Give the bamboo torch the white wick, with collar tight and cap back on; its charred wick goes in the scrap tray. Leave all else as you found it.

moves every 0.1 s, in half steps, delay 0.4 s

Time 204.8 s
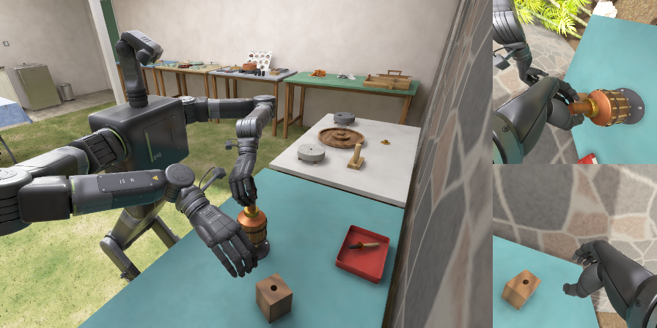C530 R495615346536590477560459431057t515511625i521583626m504583626r487583622l472585609e396564335 L500622409536589471562500578034t514478625i521430625m504428625r487432622l472430609e519582516

hold
hold
L498490503
L497476505
L495456506
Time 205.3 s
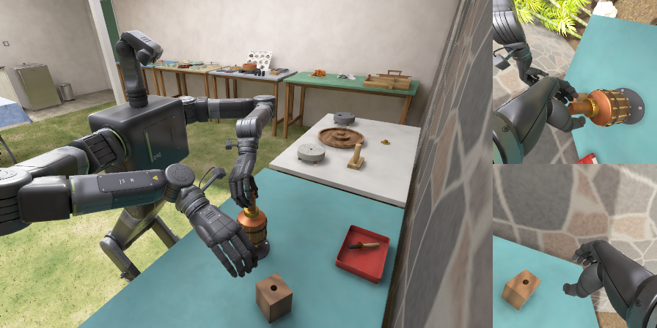C530 R495615346536590477560459431057t515511625i521583626m504583626r487583622l472585609e396564335 L500622409536589471562500578044t515482625i521424625m504424625r487423622l472421609e519582516

L493438507
L493428513t500504500i500495500m500496500r500496500l501496500
L494426523t500508500i500492500m500492500r500492500l501494500e497458515
L496438546
L499454573i500496500l500496500
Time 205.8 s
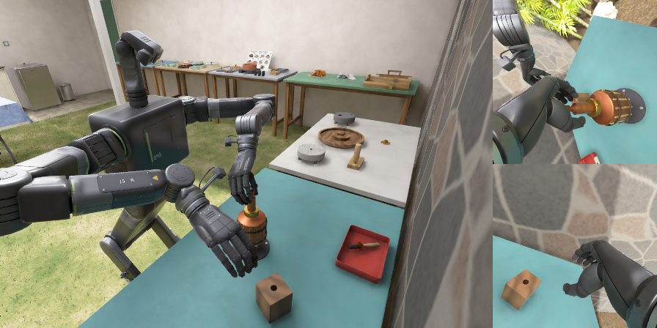C530 R495615346536590477560459431057t515511625i521583626m504583626r487583622l472585609e396564335 L500618410536589471562500578044t515482625i521424625m504424625r487423622l472421609e519580516

L504468594
L504474601l500498500
L503480598
L503484588
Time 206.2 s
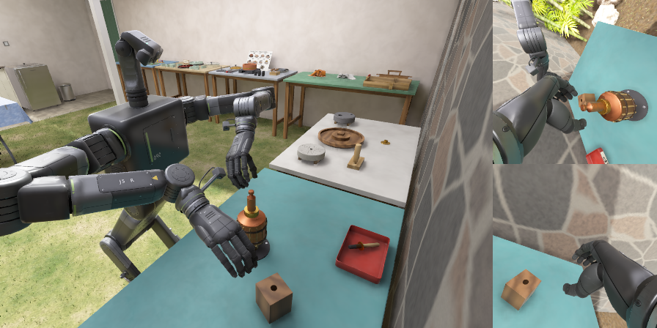C530 R495615346536590477560459431057t515511625i521583626m504583626r487583622l472585609e396564335 L499605414536589471562500578056t515489625i521417625m504417625r487416622l473416609e518573519

L502486573e473498572
L502488553
L499492532
L500496514
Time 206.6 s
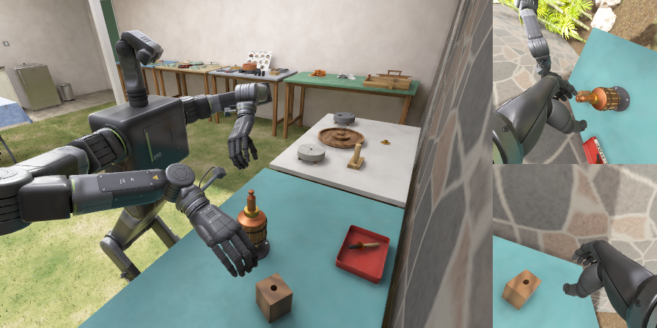C530 R495615346536590477560459431057t515511625i521583626m504583626r487583622l472585609e396564335 L500599433536588471562500578059t515490625i521416625m504416625r487415622l473413609e515573537

hold
L500500500
hold
hold
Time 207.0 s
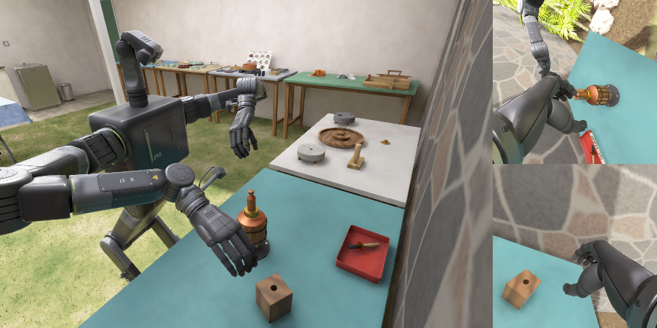C530 R495615346536590477560459431057t515511625i521583626m504583626r487583622l472585609e396564335 L500597444536588471562500578059t515490625i521416625m504416625r487415622l473413609e510574549

hold
hold
hold
hold
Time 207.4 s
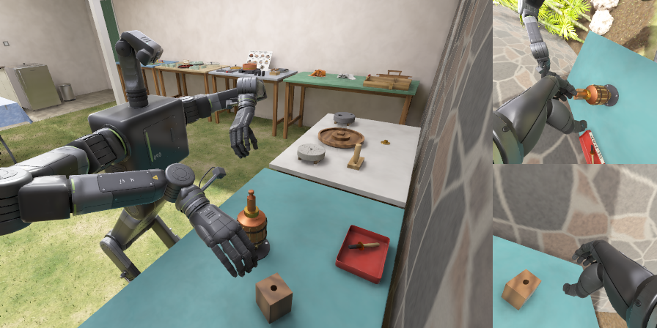C530 R495615346536590477560459431057t515511625i521583626m504583626r487583622l472585609e396564335 L500597444536589471562500578059t515490625i521416625m504416625r487415622l473413609e510574549

hold
hold
hold
hold
